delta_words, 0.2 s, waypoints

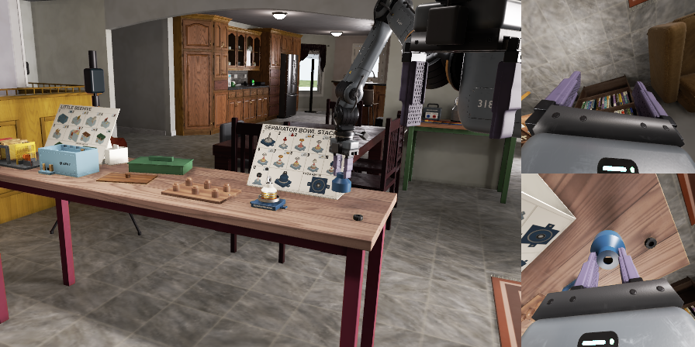R 297 359 1477, 0 100 0, 60 0 -80, 37. L 213 52 473, 0 100 0, 60 0 -80, 94. Base. Camera 487, 1 24 97, 100 -2 0

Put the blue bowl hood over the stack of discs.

R left 48 up 19 away 3 tipaway 0 close 4 L right 0 B500500500
